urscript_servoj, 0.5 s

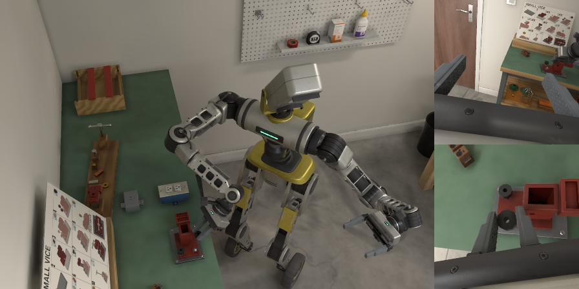R joints 97 10 -110 99 -125 93 122, 510 -59 100, 62 -34 -71, -49 -87 0, 26. L joints -18 36 67 112 -62 80 -50, 326 445 250, 82 -57 -7, -58 -82 -5, 110. Torso joints 418. Base. Camera 1241 494 1497, -59 -38 -71, -55 84 0
servoj([1.6952, 0.1821, -1.9181, 1.7251, -2.1888, 1.6246, 2.1208]) # right
rq_move(194) # right
servoj([-0.3181, 0.6272, 1.1678, 1.9520, -1.0865, 1.4003, -0.8797]) # left
rq_move(0) # left
set_torso([0.418])
set_base([0.000, 0.000, 0.0000])

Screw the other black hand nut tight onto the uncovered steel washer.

servoj([1.6289, 0.1151, -1.9435, 1.6490, -2.2260, 1.6113, 2.1530]) # right
rq_move(219) # right
servoj([-0.3179, 0.6268, 1.1681, 1.9510, -1.0851, 1.4013, -0.8805]) # left
set_base([0.000, 0.000, 0.0005])
